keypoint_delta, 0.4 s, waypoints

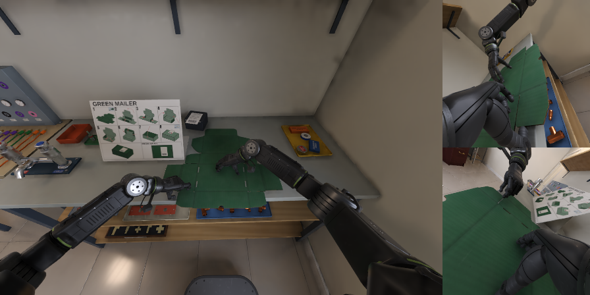R 31 582 421, -4 100 2, -99 -5 17, 81, tips 13 -11 103, 18 89 104, 4 90 106, -11 90 102, -24 88 86. L -169 584 310, 17 98 9, -87 19 -46, 33, tips 13 -8 92, 13 -70 93, 5 -37 63, -8 -34 56, -18 -33 50. Base. Head 0 45. Camera 595, 0 70 71, 100 0 0

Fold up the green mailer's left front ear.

R500515501495498497510501495t501506502m499502500 L500501505499500498499501498t500500500i500500500m500500501r500499500l500501500 B500500500
